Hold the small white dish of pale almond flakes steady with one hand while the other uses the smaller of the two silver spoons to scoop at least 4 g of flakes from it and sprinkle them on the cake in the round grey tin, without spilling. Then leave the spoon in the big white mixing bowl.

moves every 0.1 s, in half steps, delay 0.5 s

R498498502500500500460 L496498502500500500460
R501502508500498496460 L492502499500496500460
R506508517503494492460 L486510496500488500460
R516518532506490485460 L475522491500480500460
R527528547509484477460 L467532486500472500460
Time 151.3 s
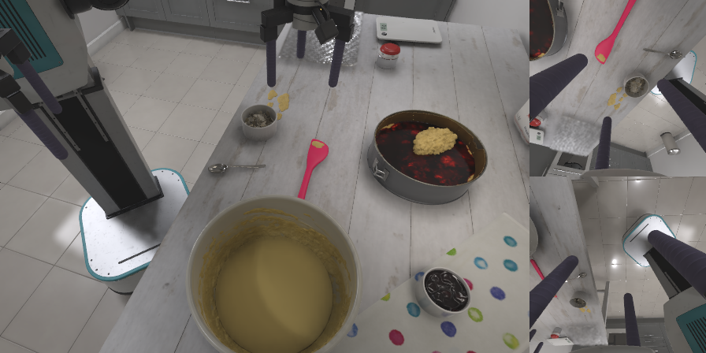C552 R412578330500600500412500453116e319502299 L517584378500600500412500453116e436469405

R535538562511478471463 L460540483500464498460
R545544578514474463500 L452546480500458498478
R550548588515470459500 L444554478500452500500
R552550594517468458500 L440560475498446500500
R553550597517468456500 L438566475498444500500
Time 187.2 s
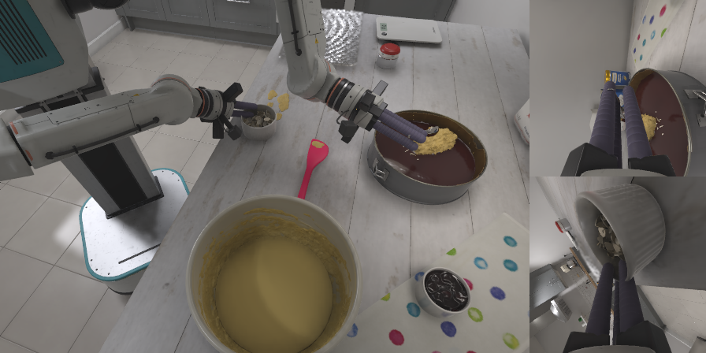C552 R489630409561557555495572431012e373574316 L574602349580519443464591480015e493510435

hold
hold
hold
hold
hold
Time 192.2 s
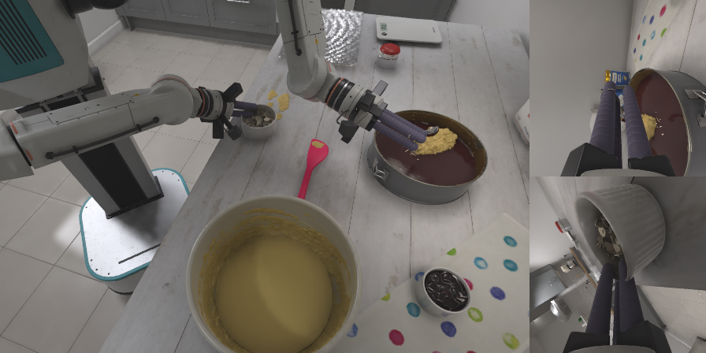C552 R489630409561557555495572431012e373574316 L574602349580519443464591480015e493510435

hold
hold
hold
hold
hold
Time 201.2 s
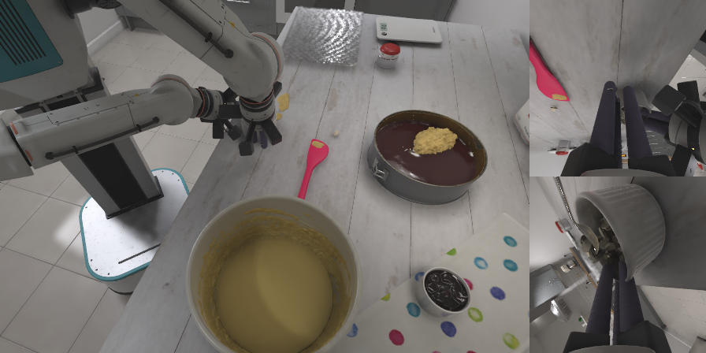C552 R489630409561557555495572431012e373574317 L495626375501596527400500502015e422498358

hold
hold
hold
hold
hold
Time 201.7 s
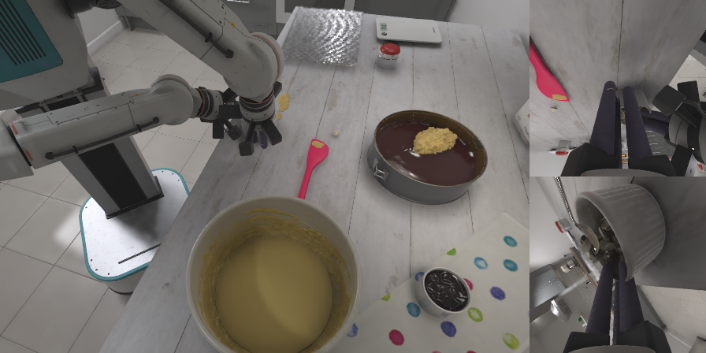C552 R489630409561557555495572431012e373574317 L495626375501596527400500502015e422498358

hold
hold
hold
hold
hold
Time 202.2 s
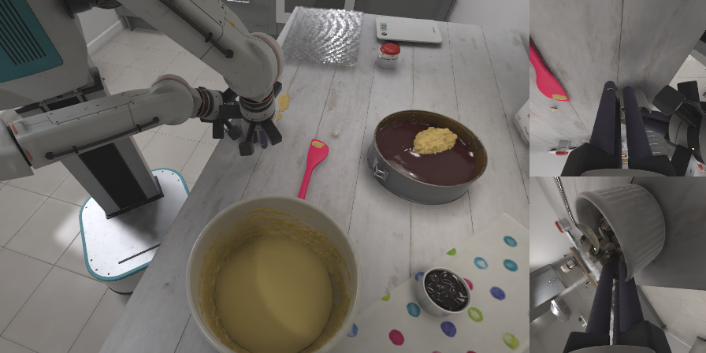C552 R489630409561557555495572431012e373574317 L495626375501596527400500502015e422498358

hold
hold
hold
hold
hold
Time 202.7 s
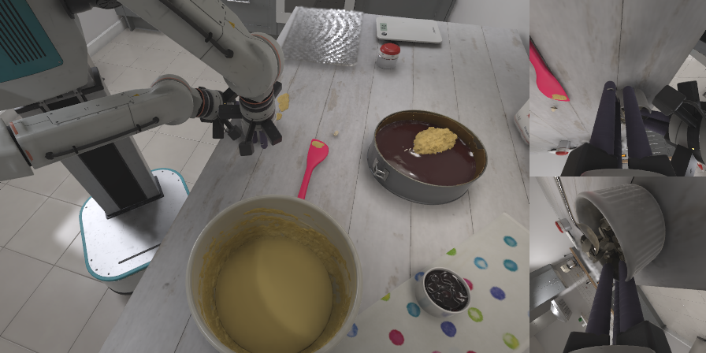C552 R489630409561557555495572431012e373574317 L495626375501596527400500502015e422498358

hold
hold
hold
hold
hold
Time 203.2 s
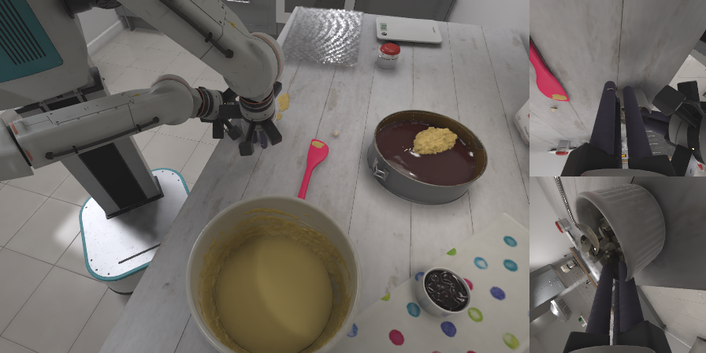C552 R489630409561557555495572431012e373574317 L495626375501596527400500502015e422498358

hold
hold
hold
hold
hold
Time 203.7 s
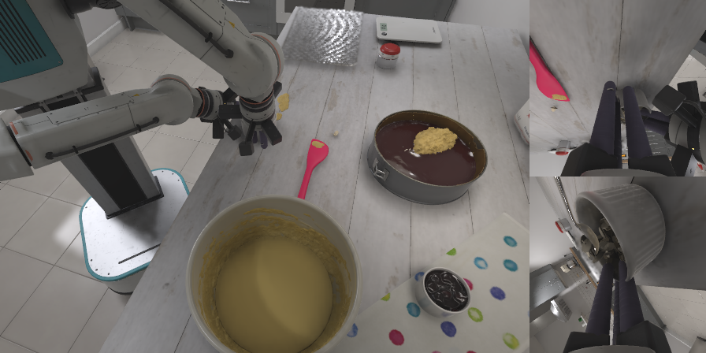C552 R489630409561557555495572431012e373574317 L495626375501596527400500502015e422498358

hold
hold
hold
hold
hold
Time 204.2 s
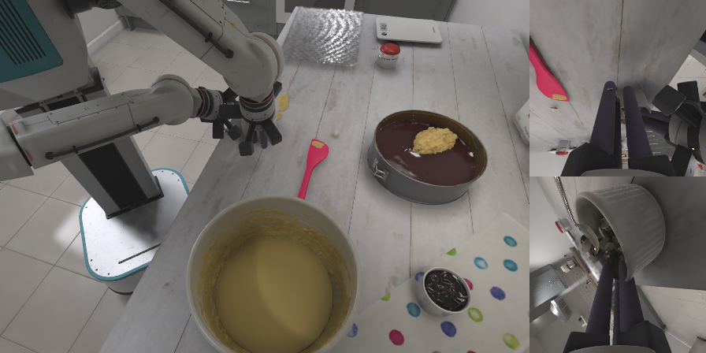C552 R489630409561557555495572431012e373574317 L495626375501596527400500502015e422498358

hold
hold
hold
hold
hold
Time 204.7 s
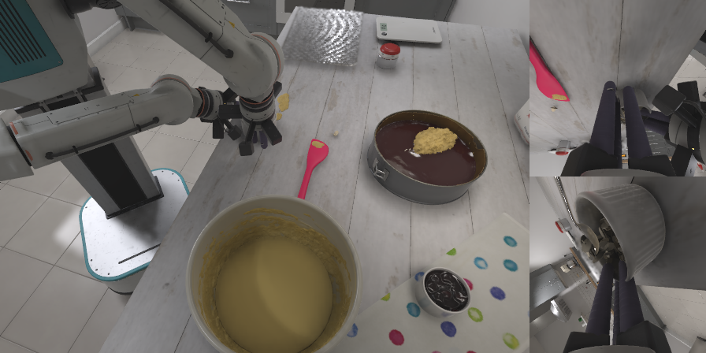C552 R489630409561557555495572431012e373574317 L495626375501596527400500502015e422498358

hold
hold
hold
hold
hold
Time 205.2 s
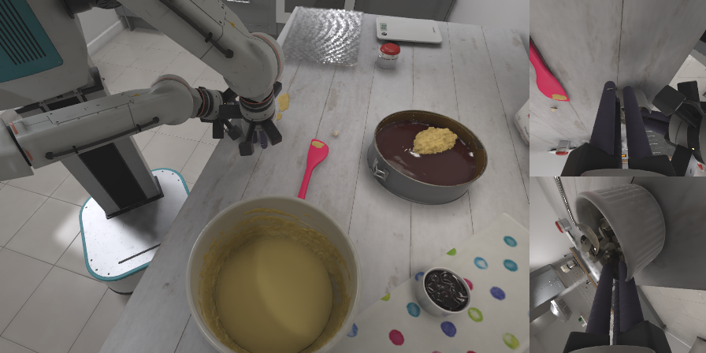C552 R489630409561557555495572431012e373574317 L495626375501596527400500502015e422498358

hold
hold
hold
hold
hold
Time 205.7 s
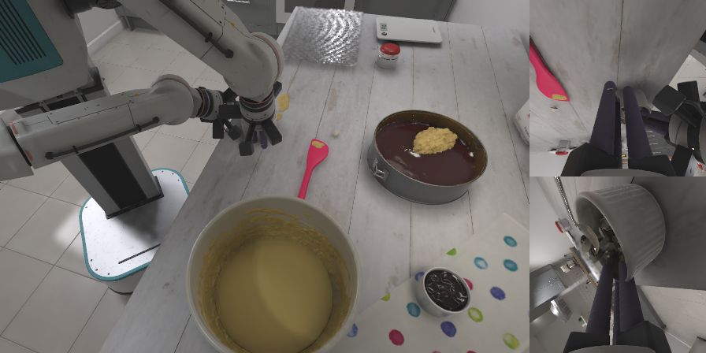C552 R489630409561557555495572431012e373574317 L495626375501596527400500502015e422498358

hold
hold
hold
hold
hold
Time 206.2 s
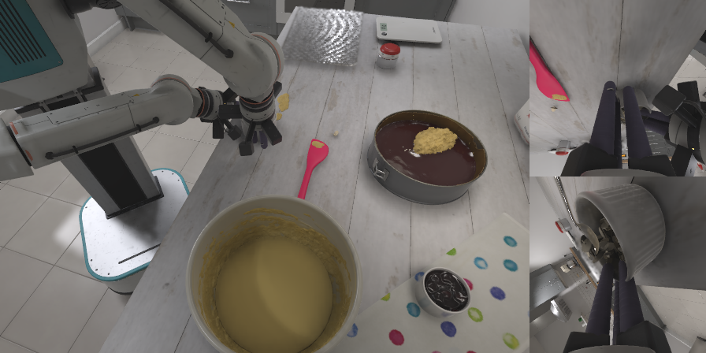C552 R489630409561557555495572431012e373573317 L495626375501596527400500502015e422498358

hold
hold
hold
hold
hold
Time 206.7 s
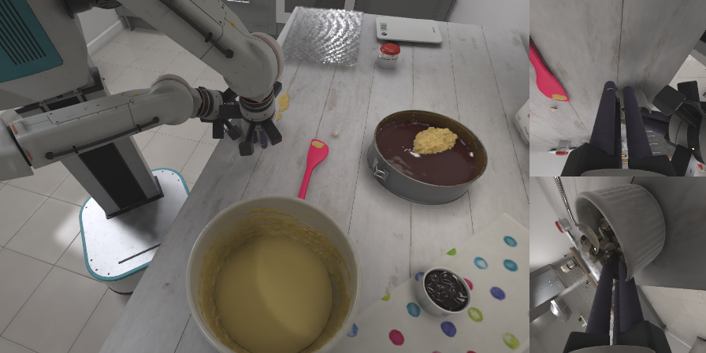C552 R489630409561557555495572431012e373573317 L495626375501596527400500502015e422498358

hold
hold
hold
hold
hold
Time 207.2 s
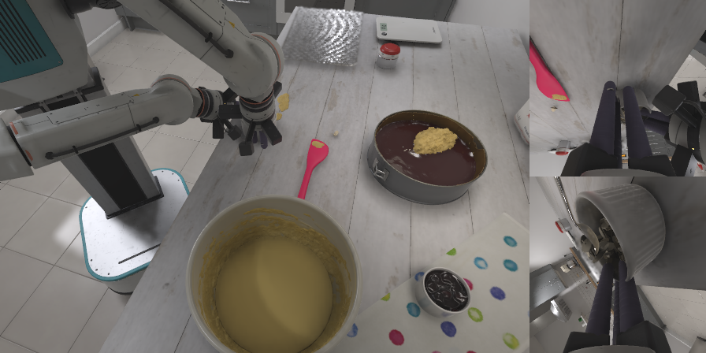C552 R489630409561557555495572431012e373573317 L495626375501596527400500502015e422498358

hold
hold
hold
hold
hold
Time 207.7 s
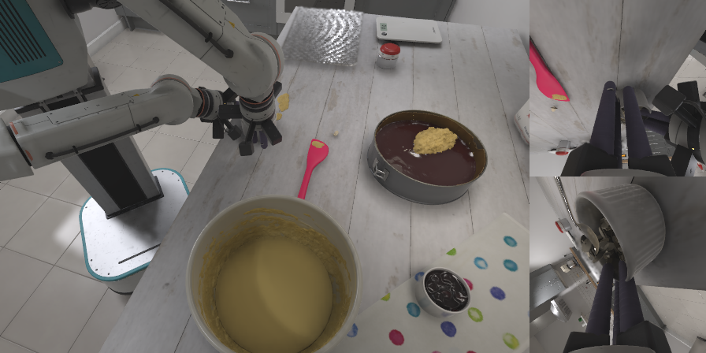C552 R489630409561557555495572431012e373573317 L495626375501596527400500502015e422498358

hold
hold
hold
hold
hold
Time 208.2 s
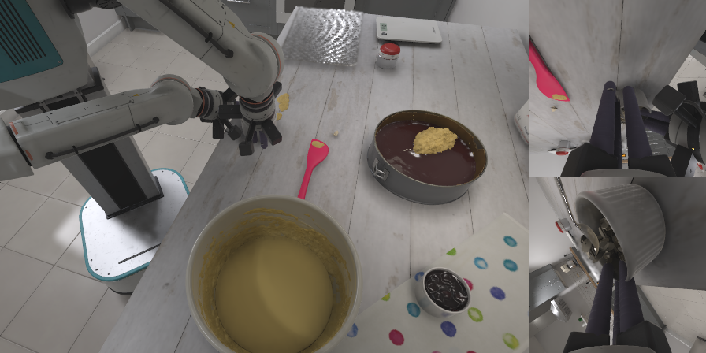C552 R489630409561557555495572431012e373573317 L495626375501596527400500502015e422498358

hold
hold
hold
hold
hold
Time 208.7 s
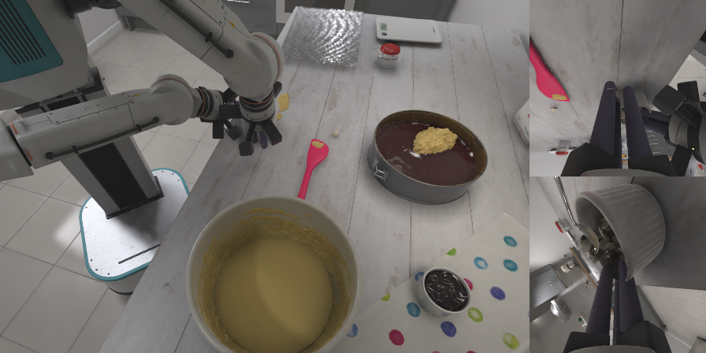C552 R489630409561557555495572431012e373573317 L495626375501596527400500502015e422498358

hold
hold
hold
hold
hold
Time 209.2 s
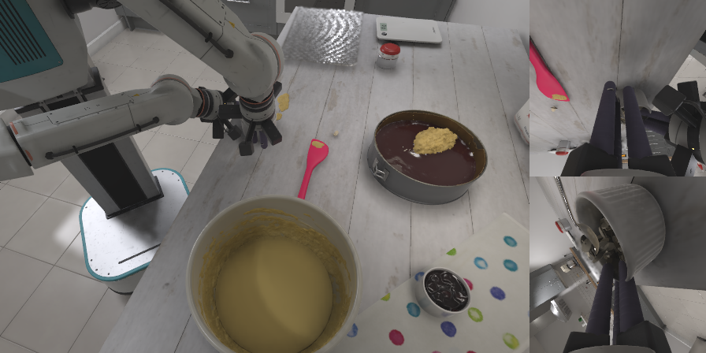C552 R489630409561557555495572431012e373573317 L495626375501596527400500502015e422498358

hold
hold
hold
hold
hold
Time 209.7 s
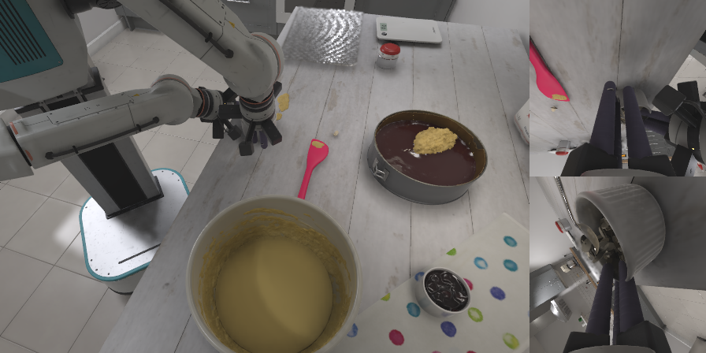C552 R489630409561557555495572431012e373573317 L495626375501596527400500502015e422498358

hold
hold
hold
hold
hold
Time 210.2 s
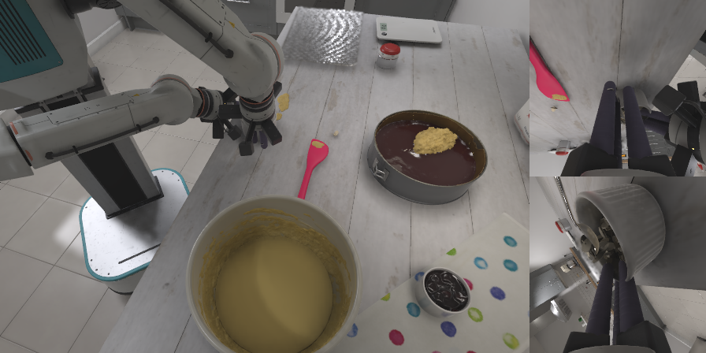C552 R489630409561557555495572431012e373573317 L495626375501596527400500502015e422498358

hold
hold
hold
hold
hold
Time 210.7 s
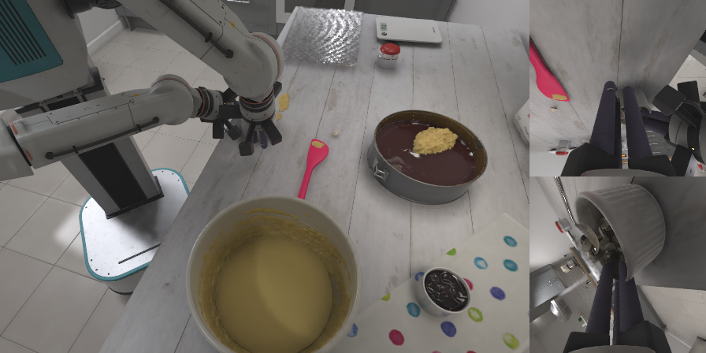C552 R489630409561557555495572431012e373573317 L495626375501596527400500502015e422498358

hold
hold
hold
hold
hold
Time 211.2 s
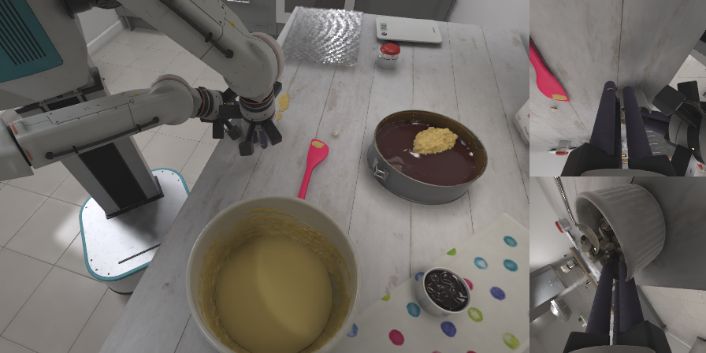C552 R489630409561557555495572431012e373573317 L495626375501596527400500502015e422498358

hold
hold
hold
hold
hold
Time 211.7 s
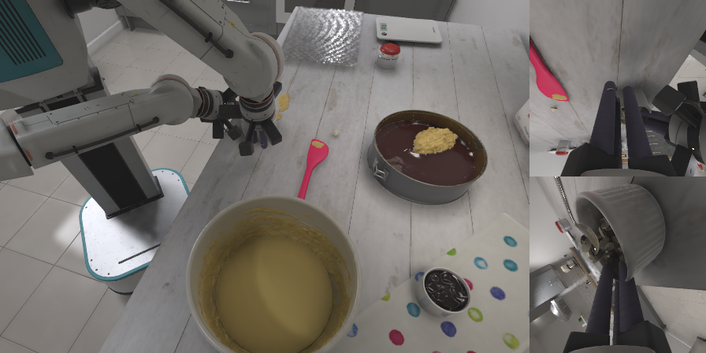C552 R489630409561557555495572431012e373573317 L495626375501596527400500502015e422498358

hold
hold
hold
hold
hold
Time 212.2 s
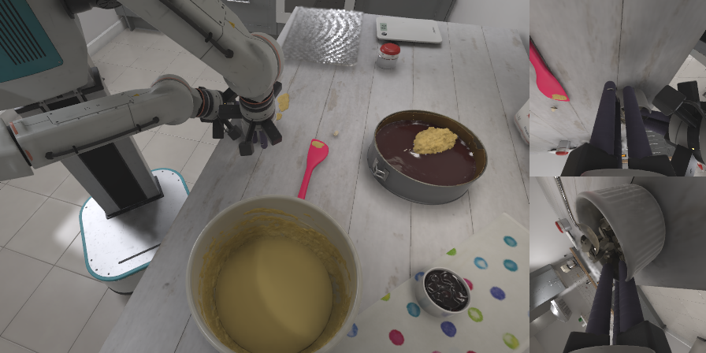C552 R489630409561557555495572431012e373573317 L495626375501596527400500502015e422498358

hold
hold
hold
hold
hold
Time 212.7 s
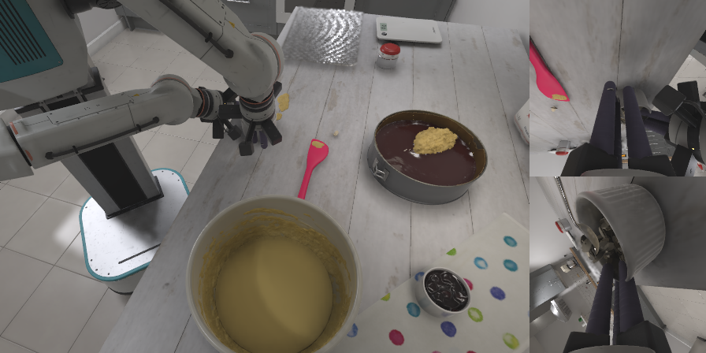C552 R489630409561557555495572431012e373573317 L495626375501596527400500502015e422498358

hold
hold
hold
hold
hold
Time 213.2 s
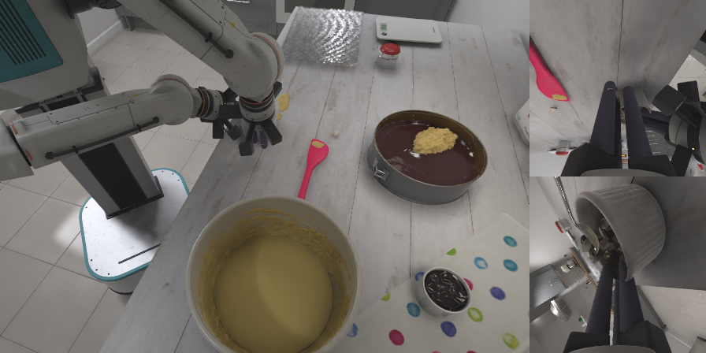C552 R489630409561557555495572431012e373573317 L495626375501596527400500502015e422498358

hold
hold
hold
hold
hold
